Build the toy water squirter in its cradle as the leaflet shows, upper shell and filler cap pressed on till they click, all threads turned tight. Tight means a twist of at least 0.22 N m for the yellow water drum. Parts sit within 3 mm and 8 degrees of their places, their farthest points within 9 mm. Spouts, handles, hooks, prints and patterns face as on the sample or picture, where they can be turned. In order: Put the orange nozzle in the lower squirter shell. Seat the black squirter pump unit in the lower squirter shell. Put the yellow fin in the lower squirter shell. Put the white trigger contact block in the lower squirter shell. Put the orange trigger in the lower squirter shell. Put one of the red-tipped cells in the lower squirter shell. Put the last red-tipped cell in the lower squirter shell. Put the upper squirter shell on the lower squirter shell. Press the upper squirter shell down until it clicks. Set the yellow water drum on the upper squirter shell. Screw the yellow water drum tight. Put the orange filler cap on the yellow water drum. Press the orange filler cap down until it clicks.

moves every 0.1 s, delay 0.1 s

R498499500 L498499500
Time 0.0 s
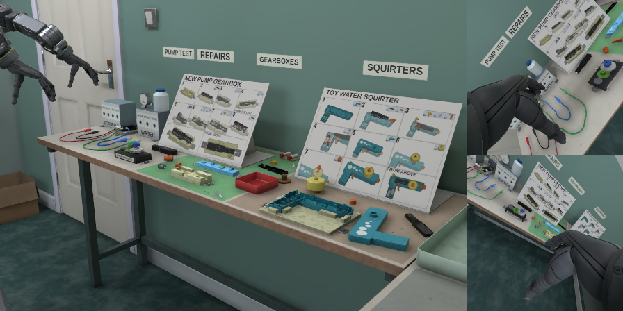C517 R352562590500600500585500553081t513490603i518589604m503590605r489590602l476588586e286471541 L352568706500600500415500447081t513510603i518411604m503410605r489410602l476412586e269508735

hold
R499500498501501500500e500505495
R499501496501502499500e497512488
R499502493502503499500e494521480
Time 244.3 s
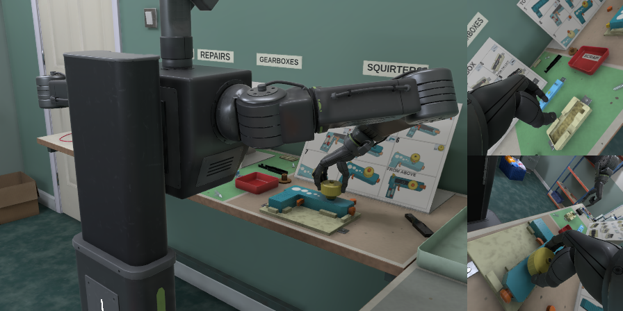C517 R558614548500600499413501549047t512510604i517569605m504570605r489564602l477564592e585541472 L462599617500600500416500445014t513479604i513442605m506464562r491467555l482467550e371555583

R500502499501550500500e500493477
R500502499501547501500
R499501499500544501500
R498502499500544501500
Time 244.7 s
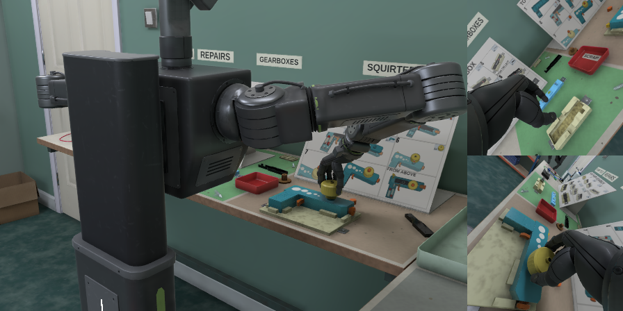C517 R558614549501600499456501590047t513511605i517569605m504570605r489564602l477564592e585537464 L462599617500600500416500445014t513479604i513442605m506464562r491467555l482467550e371555583

R499502499500547500500
R500501500501549500500
R500501500502550500500
R501501500502550500500
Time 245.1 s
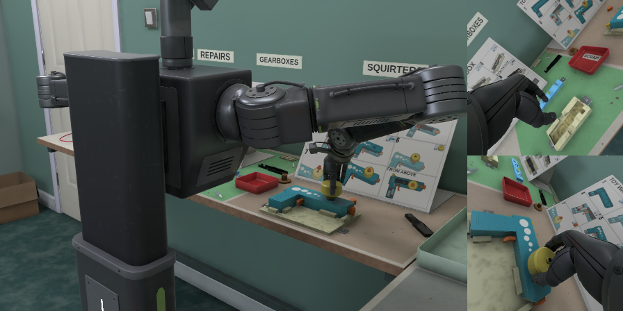C517 R557614549500600498509502600047t512511605i517569605m504570605r489564602l477564592e585540463 L462599617500600500416500445014t513479604i513442605m506464562r491467555l482467550e371555583

R501501500501550500500e499511532
R500501500500550500500e496497544
R500501500500550499500e491482554
R500501500500550499500e483467562
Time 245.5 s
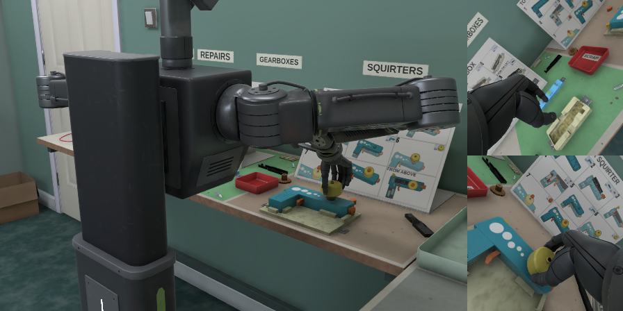C517 R558614549499600500564501577047t513511605i517569605m504570605r489564602l477564592e585544473 L462599617500600500416500445014t513479604i513442605m506464562r491467555l482467550e371555583

R500501499500549499500e474455564
R501501499500549499500e466452563
R502501498499550499500e462459557
R502501498499549499500e462468549
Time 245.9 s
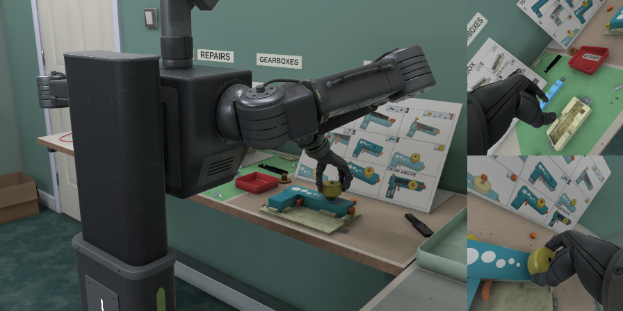C517 R558614550499600501596501528047t513511605i517569605m504570605r489564602l477564592e577531494 L462599617500600500416500445014t513479604i513442605m506464562r491467555l482467550e371555583

R501501498499547499500e464475541
R501501498500541500500e469482532
R501501498500535500500e476489524
R501501498500526500500e482494517
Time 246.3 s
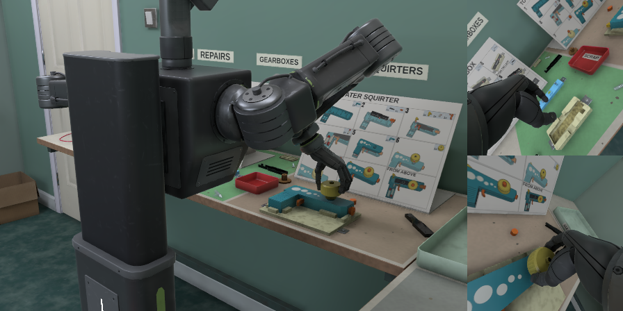C517 R558614550500600500596500473047t513511605i517569605m504570605r489564602l477564592e565520508 L462599617500600500416500445014t513479604i513442605m506464562r491467555l482467550e371555583

R501501498500519500500
R500501498500511500500e492498508
hold
hold
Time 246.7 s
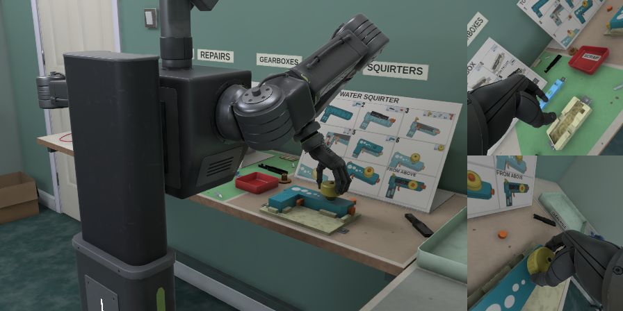C517 R558614550499600500586501449047t513510605i517569605m504570605r489564602l477564592e561519512 L462599617500600500416500445014t513479604i513442605m506464562r491467555l482467550e371555583

hold
Rt500528494i500484498m500488498r500498500
Rt500513498i500493499m500495499r500499500
Rt500499500i500501500m500501500r500501500
Rt500499500l500501500
Rt500499500i499502500m500502500r500502500l500502500
Rt500499500i499502500m500502500r500503500l500504500
R500500499t500497500i500504500m500504500r500504500l500505500
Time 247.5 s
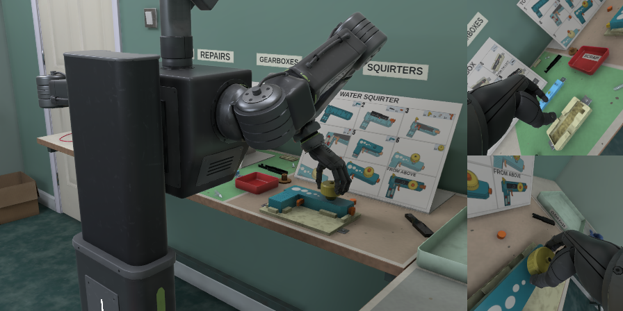C517 R558614550500600500585500448051t514508605i518572605m504572605r489565602l477566592e560518513 L462599617500600500416500445014t513479604i513442605m506464562r491467555l482467550e371555583

Rt499491500i500507500m500507500r500511500l500511499
Rt499493500i500505500m500504500l500510499
Rt499496500i500501500
Rt500500499i500499500
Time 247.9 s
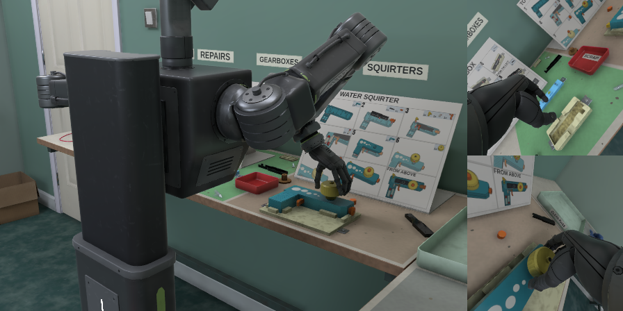C517 R558614550499600500585501448064t513501605i517578605m504578605r489575602l477577591e560518513 L462599617500600500416500445014t513479604i513442605m506464562r491467555l482467550e371555583

Rt500501500
hold
R500500498500498500500
R500500498500493500500m499499500
R500500499500486500500
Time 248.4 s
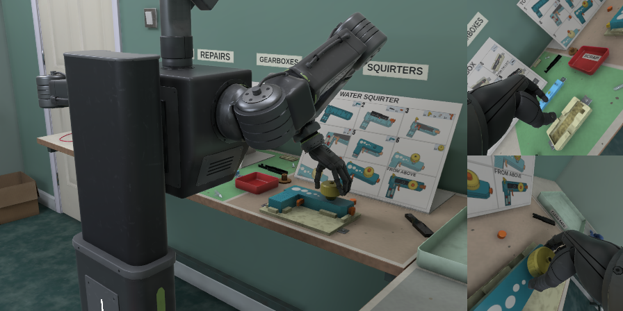C517 R558614550499600500586500449063t513502605i517577605m504577605r489577602l477577591e560518513 L462599617500600500416500445014t513479604i513442605m506464562r491467555l482467550e371555583

R500499499500480499500
R499499499500472500500
R499499499501464500500e509495485
R499499498501456500500
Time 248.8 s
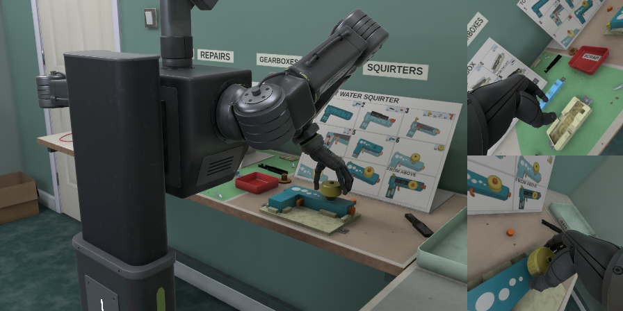C517 R558614550500600500597500474063t513502605i517577605m503577605r489577602l477577591e560516512 L462599617500600500416500445014t513479604i513442605m506464562r491467555l482467550e371555583

R499500498500449500500e524501470
R498499498500444500500e537515456
R498500498500440501500e548530438
R499500497501438501500e548540426
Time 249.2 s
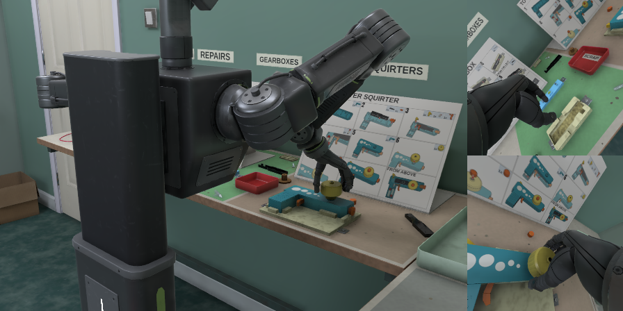C517 R557614550499600499593501536062t513502605i517577605m503577605r489577602l477577591e568517502 L462599617500600500416500445014t513479604i513442605m506464562r491467555l482467550e371555583

R500499497501437500500e540544421
R500499497501437500500e529543424
R501499497501437500500e517536436
R502499497502443500500e508523454
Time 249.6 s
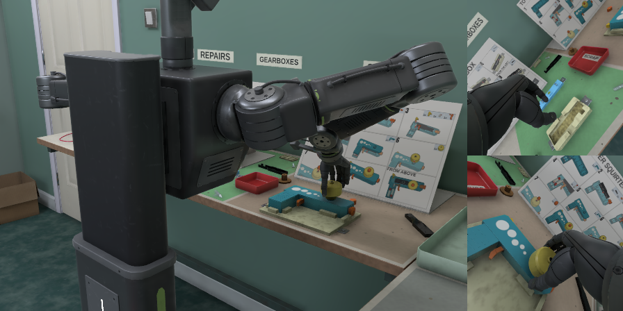C517 R557614549500600498542502591062t513502605i517577605m503577605r489577602l477577591e582530476 L462599617500600500416500445014t513479604i513442605m506464562r491467555l482467550e371555583

R502499498502450501500e502504475
R501499498502457501500
R502498500501461501500e497486505
R503498501501463500500e501506501
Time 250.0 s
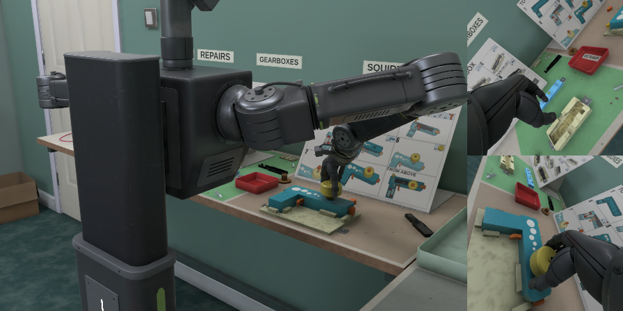C517 R557615548500600498481502598062t513502605i517577605m503577605r489577602l477577591e584534465 L462599617500600500416500445014t513479604i513442605m506464562r491467555l482467550e371555583

R502498501501464500500e505529495
R501499499501462501500
R500499497501454501500
R500499498501445501500
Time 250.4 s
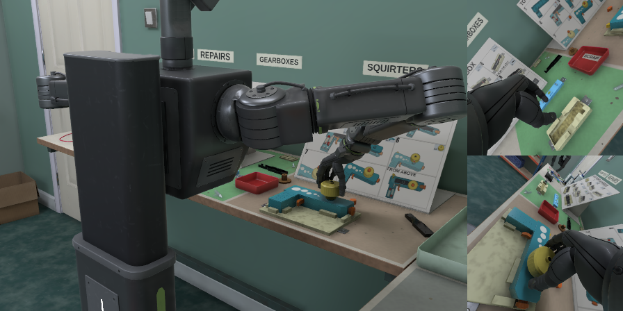C517 R558614548501600499440502580062t513502605i517577605m503577605r489577602l477577591e585539465 L462598617500600500416500445014t513479604i513442605m506464562r491467555l482467550e371555583

R499499499501441501500
R500499500501442501500e497512541
R500499499500448501500
R500499499500454500500e493499540
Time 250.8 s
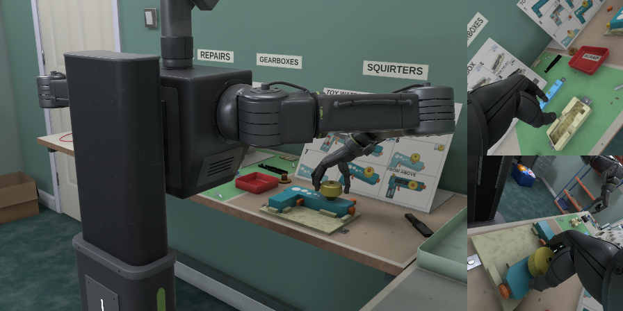C517 R558614548500600500403500524062t513502605i517577605m503577605r489577602l477577591e585548473 L462598617500600500416500445014t513479604i513442605m506464562r491467555l482467550e371555583

R500500499500462500500e492493536 Le500499501
R501500499500469499500e491486533
R501499500500478499500
R500499499500486499500e494489517
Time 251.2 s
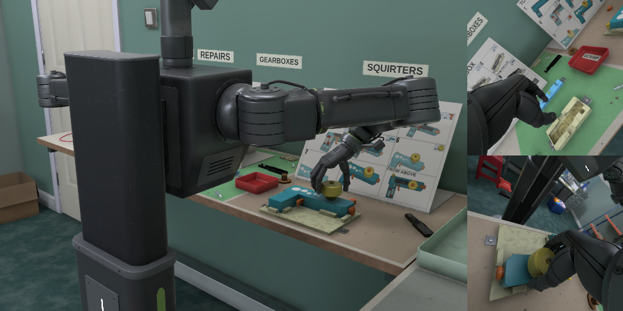C517 R558614548500600500402500479062t513502605i517577605m503577605r489577602l477577591e582546486 L462599617500600500416500445014t513479604i513442605m506464562r491467555l482467550e371554583

R500499499500492499500
hold
hold
hold
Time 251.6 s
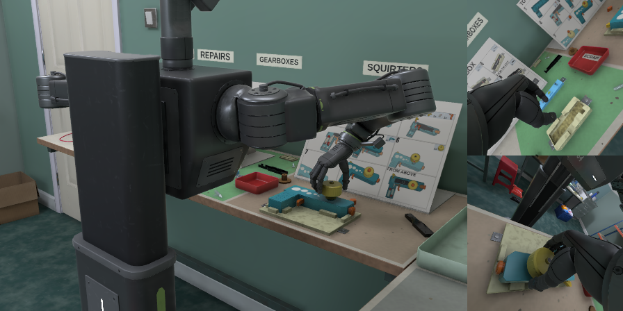C517 R558614548501600500405501469062t513502605i517577605m503577605r489577602l477577591e581543490 L462599617500600500416500445014t513479604i513442605m506464562r491467555l482467550e371555583

R500500498500500500500
hold
hold
R500500499
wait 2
Rt500504500i500495500m500495500r500494500l500495501
R500499499500500501500t500510500i500489500m500489500r500488500l500489501
Rt500511500i500488500m500488500r500487500l500488500
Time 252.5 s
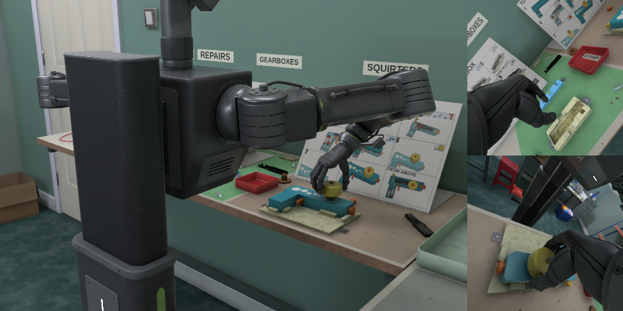C517 R558614548500600500405500469058t513503605i517574605m503574605r489574602l478574592e581543490 L462599617500600500416500445014t513479604i513442605m506464562r491467555l482467550e371555583

Rt500510500i500490500m500490500r500495500
Rt500504500i500498500m501499500r501498500l499500499
Rt501516498i500493499m501497498
R500500499t502528495i500487498m501494498
R500501499t502530494i500485498m500491498
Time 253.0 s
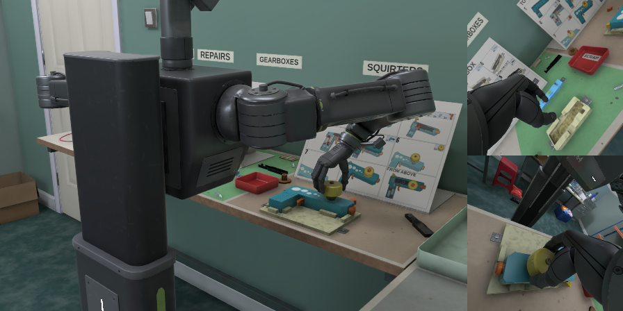C517 R558614548500600500405500469049t513508605i518569606m503569606r490565602l477565592e581544490 L462599617500600500416500445014t513479604i513442605m506464562r491467555l482467550e371555583

R499500499500504500500t501530493i499482497m500488498r500499500l500499500
R499500499500509500500t501530493i499481497m500487498r500496500l500497500
R499500499500517500500r500495500
R500500499500524500500r500496500
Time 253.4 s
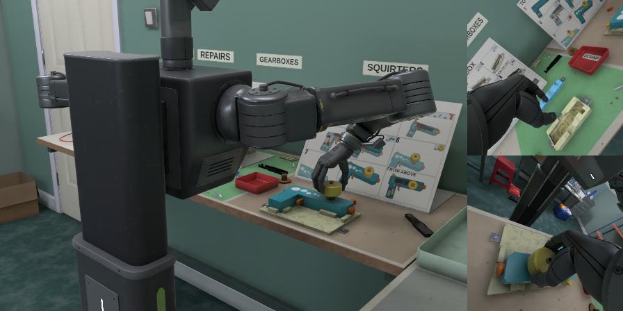C517 R558614549500600500404500473047t513510605i518569605m503569605r490565602l477565592e581544489 L462599617500600500416500445014t513479604i513442605m506464562r491467555l482467550e371555583

R500500498500532500500e507498475
R500501498501539500500
R499501499501544500500e506491468
R499501499500547500500e505493466
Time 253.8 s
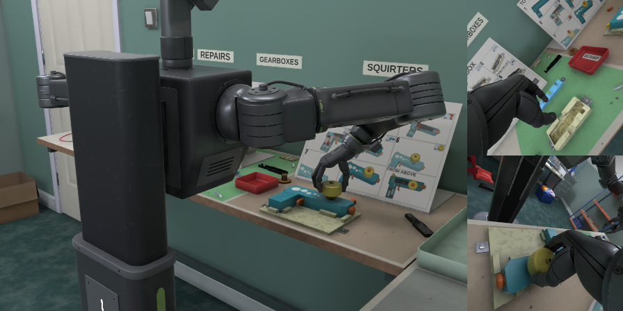C517 R558614549500600500400500508047t513509605i518568605m503569606r490563602l477563592e583543481 L462599617500600500416500445014t513479604i513442605m506464562r491467555l482467550e371554583

R500500499500549500500
R500500499500549500500e502493468
R500501499501549500500e501494472
R500501499501549500500e500494478
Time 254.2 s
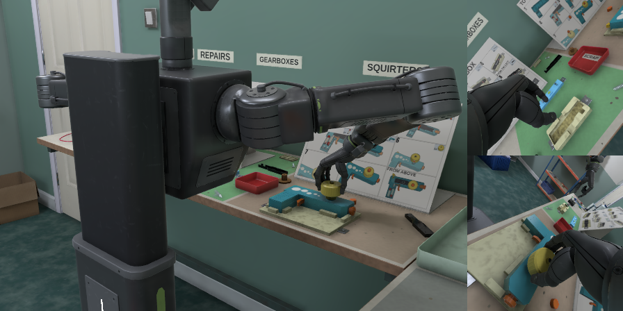C517 R558614549501600499422501562047t513510605i518568605m503569606r490563602l477563592e585540470 L462599617500600500416500445014t513479604i513442605m506464562r491467555l482467550e371555583

R500501499501547500500e500497483
R499501499500545501500e501509486
R499501499500545501500r500496499
R500501499501548500500
